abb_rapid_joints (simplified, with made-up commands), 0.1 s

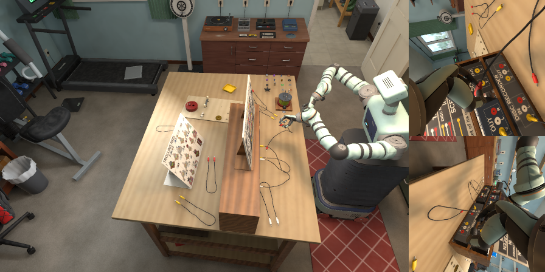R joints 76 78 -50 131 79 -57 -1, 515 -141 202, 69 -8 -72, 12 99 0, 10, tips 14 24 90, 14 56 92, 5 36 63. L joints 100 39 -72 92 57 -81 34, 666 22 209, 67 44 -60, -55 83 0, 2, tips 15 -28 90, 16 -49 92, 5 -37 53. Torso joints 174. Base. Camera 937 1173 1413, 14 -64 -76, -99 -14 -6
T_ROB_R: MoveAbsJ [75.8,78.0,-50.1,131.0,79.5,-57.3,-1.0], v10, fine, tool0;
T_ROB_R: g_MoveTo 9.6;
T_ROB_R: Set_thumb [14.3,23.7,90.0];
T_ROB_R: Set_index [14.3,55.6,91.9];
T_ROB_R: Set_middle [5.4,36.2,62.6];
T_ROB_L: MoveAbsJ [99.7,38.9,-72.3,92.3,57.4,-80.8,33.8], v10, fine, tool0;
T_ROB_L: g_MoveTo 2.2;
T_ROB_L: Set_thumb [15.3,-28.1,90.4];
T_ROB_L: Set_index [15.6,-48.6,91.7];
T_ROB_L: Set_middle [5.1,-37.4,53.1];
Set_torso [173.8];
Set_base [0.0,0.0,0.0];

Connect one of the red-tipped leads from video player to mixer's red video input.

T_ROB_R: g_MoveTo 9.7;
T_ROB_R: Set_thumb [14.4,23.7,90.0];
T_ROB_R: Set_index [14.1,55.4,91.8];
T_ROB_R: Set_middle [5.4,36.3,62.7];
T_ROB_L: MoveAbsJ [101.5,40.5,-72.0,95.2,54.5,-79.0,28.9], v200, fine, tool0;
T_ROB_L: g_MoveTo 0.0;
T_ROB_L: Set_thumb [15.8,-32.2,88.5];
T_ROB_L: Set_index [16.3,-44.6,89.6];
T_ROB_L: Set_middle [5.1,-37.4,53.0];
Set_base [-0.1,-0.1,0.0];
